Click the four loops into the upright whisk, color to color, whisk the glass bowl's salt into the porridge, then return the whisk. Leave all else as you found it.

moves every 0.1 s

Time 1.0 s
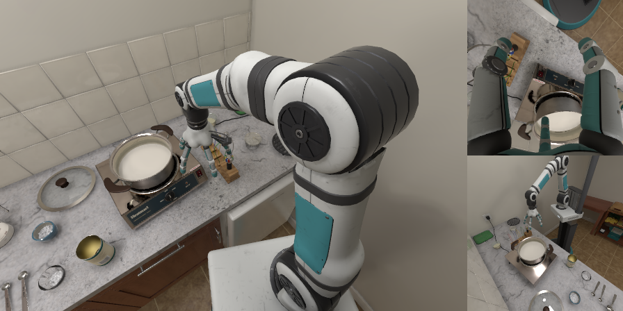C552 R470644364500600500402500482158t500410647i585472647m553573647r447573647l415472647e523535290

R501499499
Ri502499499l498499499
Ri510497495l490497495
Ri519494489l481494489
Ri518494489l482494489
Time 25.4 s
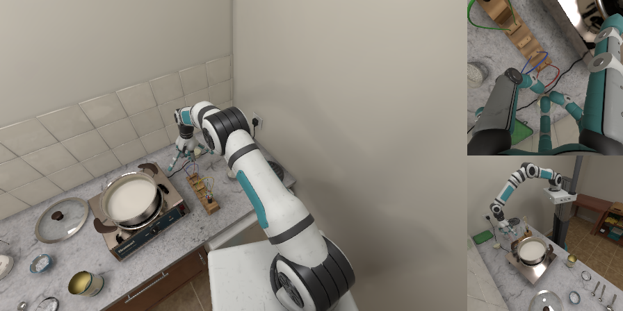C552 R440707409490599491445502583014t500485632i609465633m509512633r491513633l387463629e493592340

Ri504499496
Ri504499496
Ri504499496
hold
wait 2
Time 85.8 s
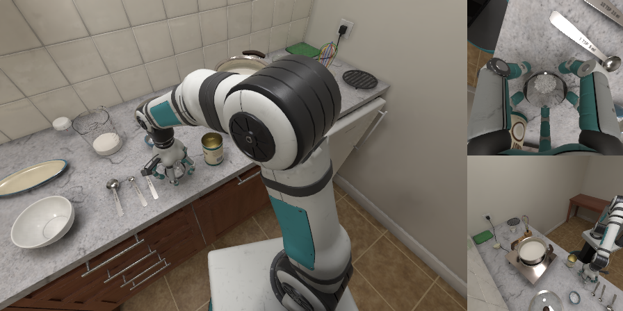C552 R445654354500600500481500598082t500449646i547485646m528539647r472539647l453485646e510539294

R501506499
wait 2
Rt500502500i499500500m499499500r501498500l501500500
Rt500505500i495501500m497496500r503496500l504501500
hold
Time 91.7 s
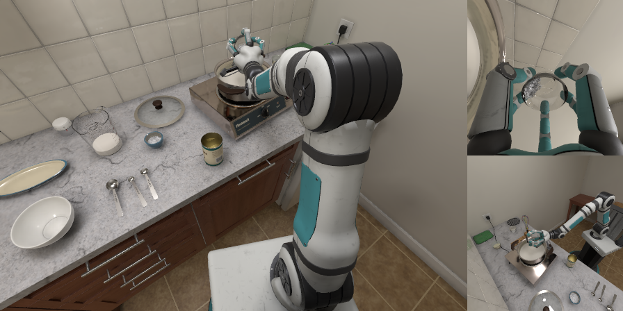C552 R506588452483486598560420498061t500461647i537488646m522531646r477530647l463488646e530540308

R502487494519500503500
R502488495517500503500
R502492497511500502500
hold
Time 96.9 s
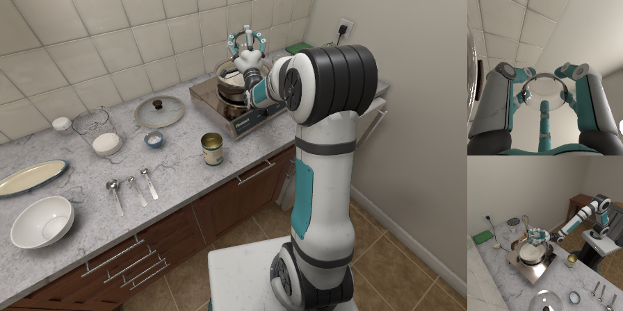C552 R506583450484462591563425480061t500461647i537488646m522531646r477530647l463488646e529544314

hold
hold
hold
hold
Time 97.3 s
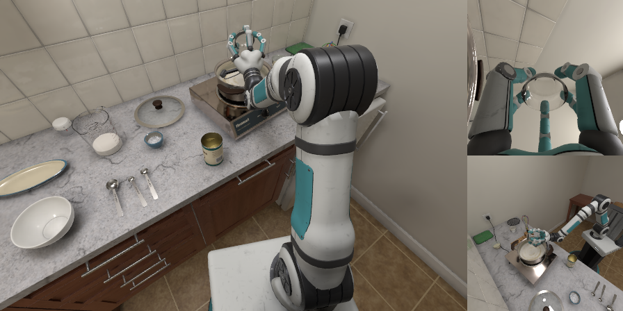C552 R506583450484462591563425480061t500461647i537488646m522531646r477530647l463488646e529544314

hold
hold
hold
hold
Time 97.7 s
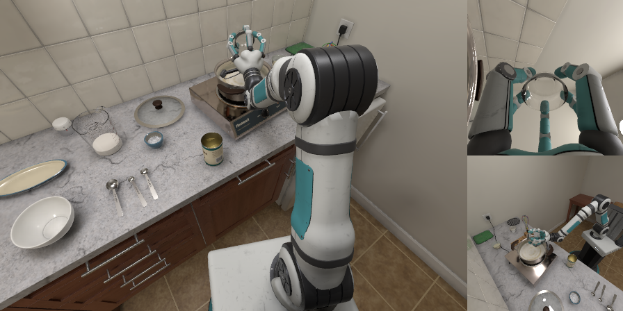C552 R506583450484462591563425480061t500461647i537488646m522531646r477530647l463488646e529544314

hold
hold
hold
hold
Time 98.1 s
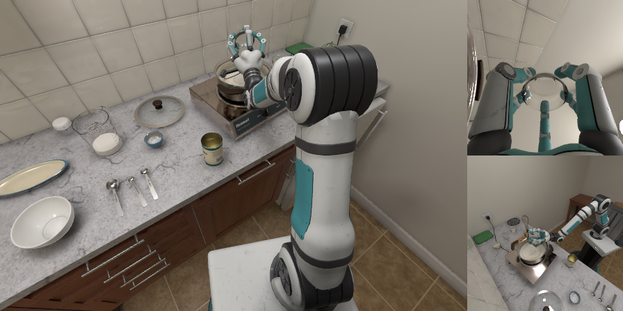C552 R506583450484462591563425480061t500461647i537488646m522531646r477530647l463488646e529544314

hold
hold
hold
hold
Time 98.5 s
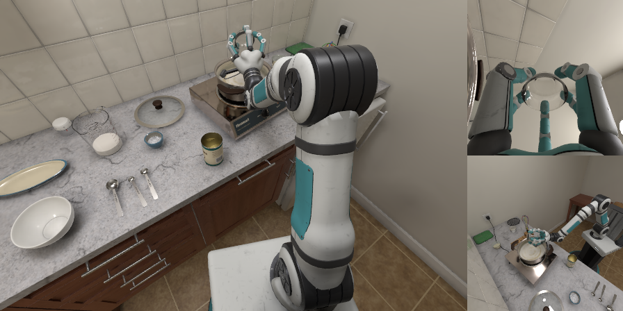C552 R506583450484462591563425480061t500461647i537488646m522531646r477530647l463488646e529544314

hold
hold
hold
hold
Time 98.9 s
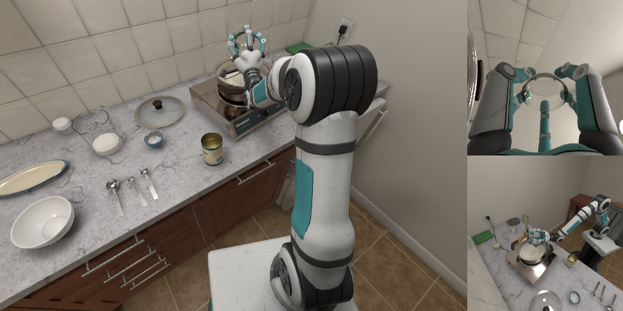C552 R506583450484462591563425480061t500461647i537488646m522531646r477530647l463488646e529544314

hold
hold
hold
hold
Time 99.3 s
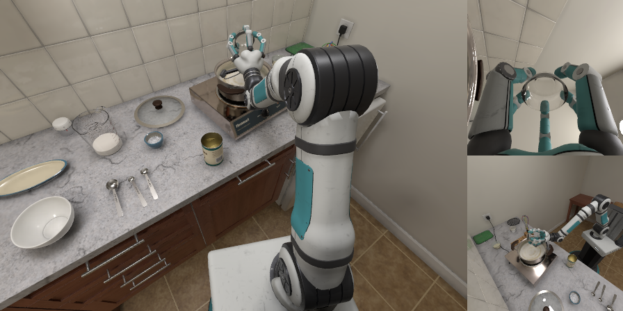C552 R506583450484462591563425480061t500461647i537488646m522531646r477530647l463488646e529544314

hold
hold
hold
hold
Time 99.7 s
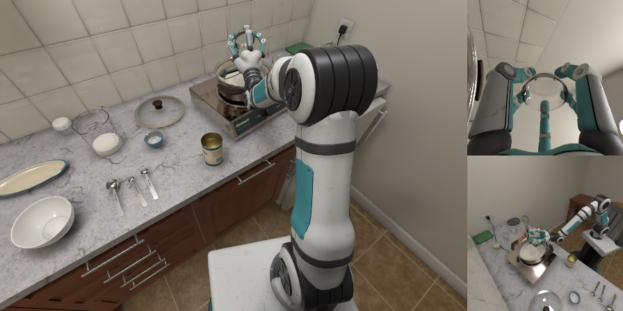C552 R506583450484462591563425480061t500461647i537488646m522531646r477530647l463488646e529544314

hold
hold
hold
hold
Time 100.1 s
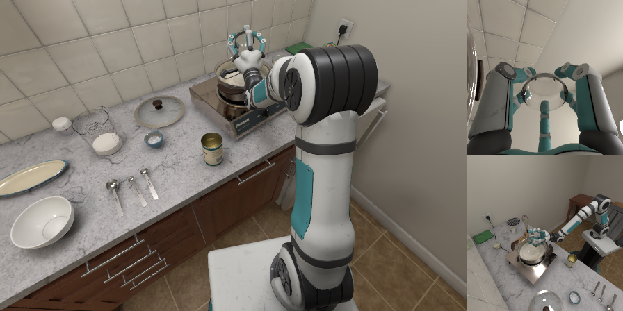C552 R506583450484462591563425480061t500461647i537488646m522531646r477530647l463488646e529544314

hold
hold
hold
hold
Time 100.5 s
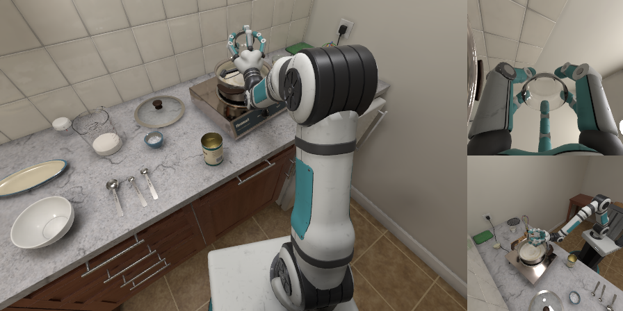C552 R506583450484462591563425480061t500461647i537488646m522531646r477530647l463488646e529544314

R501503501493500499500
R500508503485500498500
R500509503482500497500
R500509503481500497500
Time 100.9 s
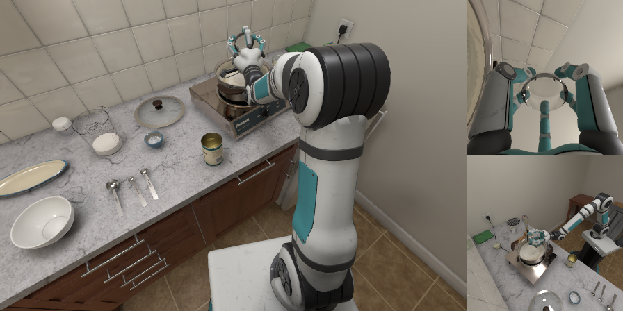C552 R506587452484479596561421493061t500461647i537488646m522531646r477530647l463488646e530541309

R501506504480500497500
R501503505480500497500
R501500505481500497500
R500500505481500497500
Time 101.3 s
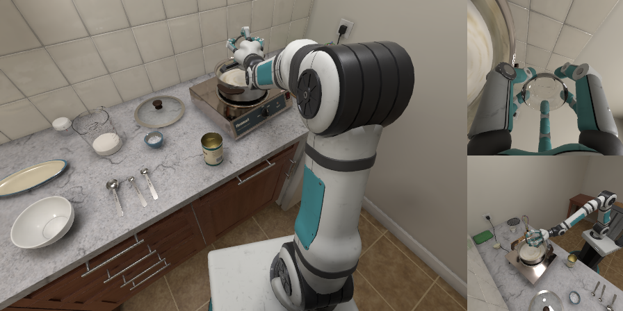C552 R505590454483509598557419517061t500461647i537488646m522531646r477530647l463488646e531538304

R500500504480500497500
R500500504480500497500
R500500504481500497500
R499501503481500497500
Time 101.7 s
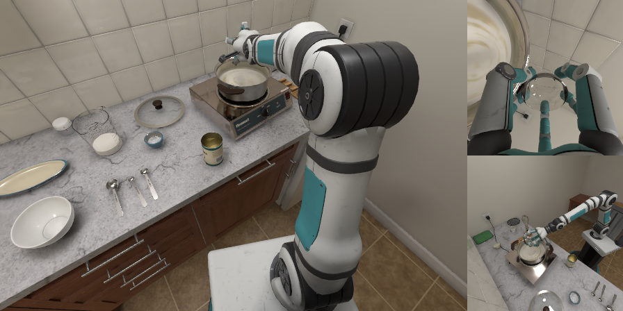C552 R505591457484537591553425540061t500461647i537488646m522531646r477530647l463488646e531538303

R496501498481499496500
R491501492482498496500
R483502480486497498500
R476503469489495498500
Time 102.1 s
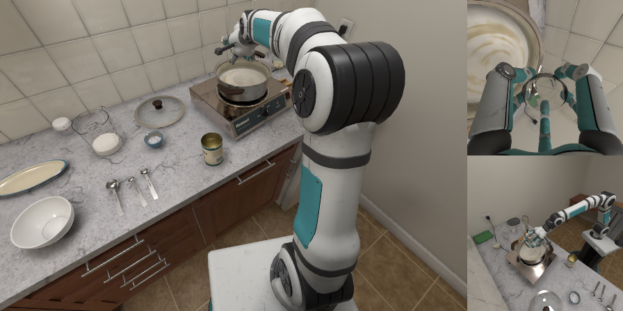C552 R501593454485558580549434557061t500461647i537488646m522531646r477530647l463488646e530539305

R472503461491494498500
R471502458491494498500
R472504455490493498500
R473504454490493498500
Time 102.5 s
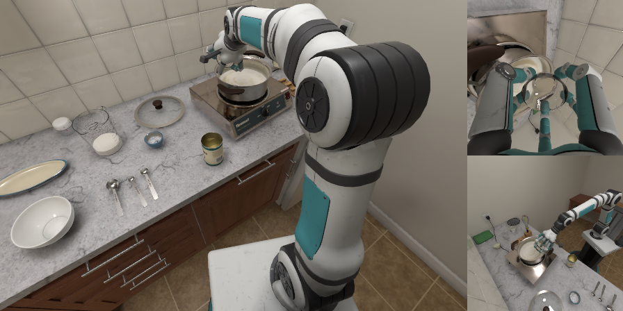C552 R487595435480571568540443572061t500461647i537488646m522531646r477530647l463488646e529535296

R475504453490493497500
R477504453490493497500
R478506452490493497500
R478509452490492496500
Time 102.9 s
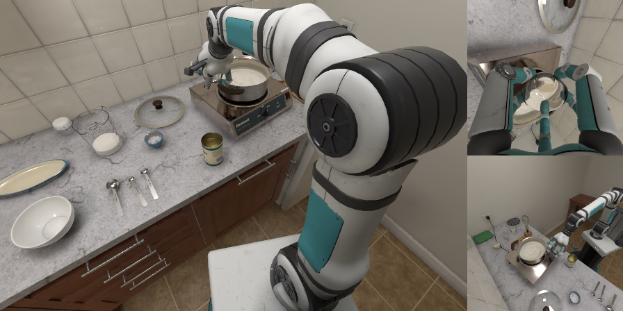C552 R476598414477581555530452583061t500461647i537488646m522531646r477530647l463488646e530533287

R478513454489492495500
R478516455489492495500
R478520456489492495500
R479523458489492495500
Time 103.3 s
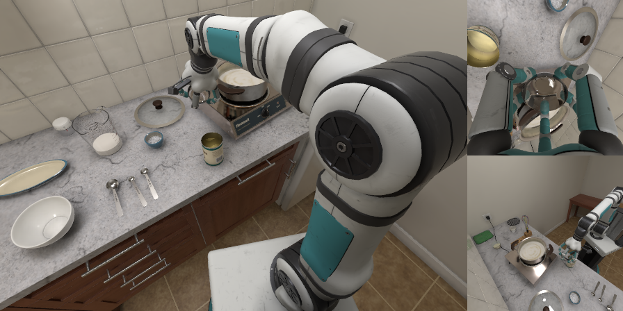C552 R466606394478590539516464592061t500461647i537488646m522531646r477530647l463488646e530532283

R479527460489492494500
R479530462490492494500
R480533463490492494500
R480534465490492493500
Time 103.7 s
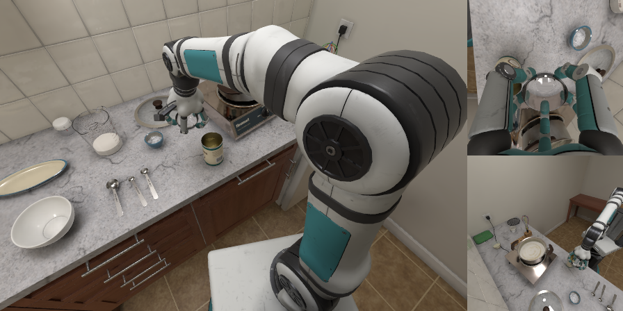C552 R457619377484596522502478597061t500461647i537488646m522531646r477530647l463488646e526533284

R481535466490492493500
R481536466491492493500
R483536466491492493500
R485536467491492493500
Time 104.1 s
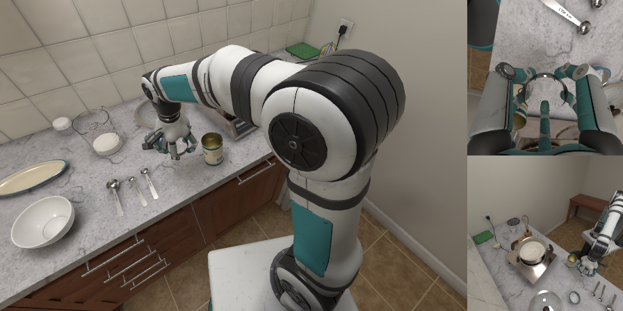C552 R449636362493600507488492599061t500461647i537488646m522531646r477530647l463488646e518535289

R489536474493494494500
R493534482496496496500
R498528491
R501521497499499500500
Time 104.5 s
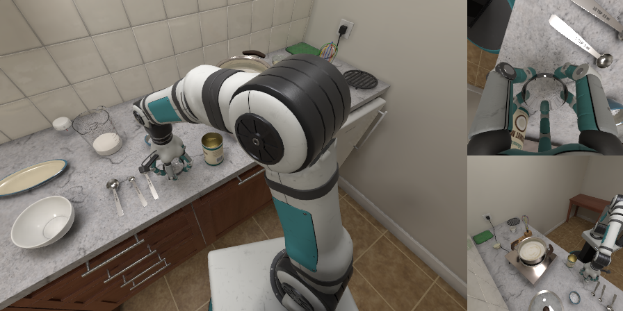C552 R445651353500600500481500598061t500461647i537488646m522531646r477530647l463488646e511538293

R502514499
R501510500
R501505499
hold
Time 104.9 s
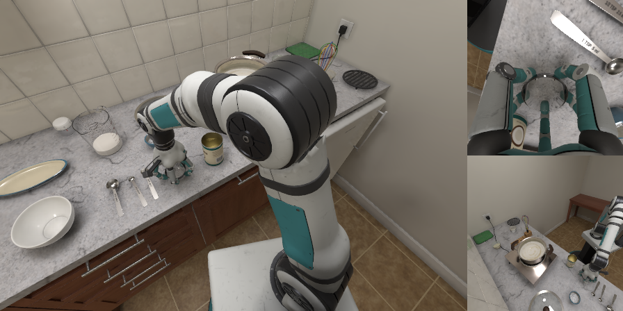C552 R445656353500600499481501598061t500461647i537488646m522531646r477530647l463488646e509540295

hold
hold
R501499500
hold
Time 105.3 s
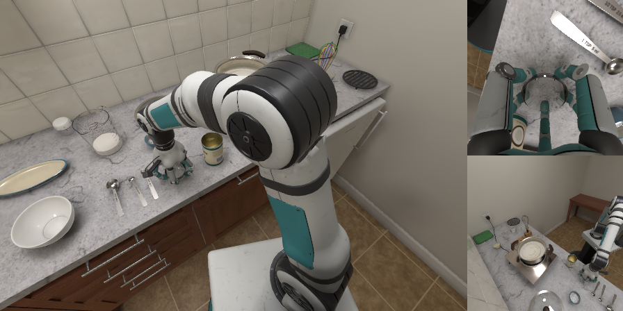C552 R445656353500600500481500598061t500461647i537488646m522531646r477530647l463488646e509540295

hold
hold
Rt500507498i491503497m494492497r506492497l508503497
Rt500501500i499500500m499499500r501499500l501500500
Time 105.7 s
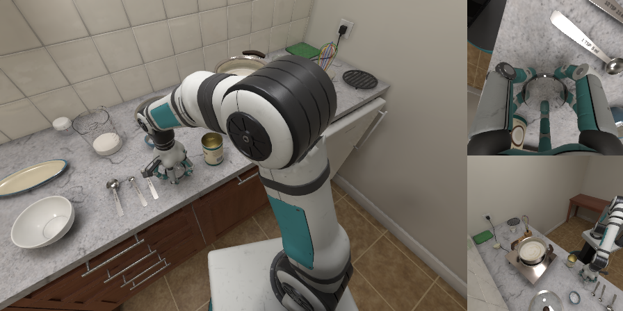C552 R445656353500600500481500598061t500461647i537488646m522531646r477530647l463488646e509540295

Rt500499500i501500500m500501500r500501500l499500500
Rm500501500r500501500
Rt500499500m500501500r500501500
Ri501500500m501501500r499501500l499500500
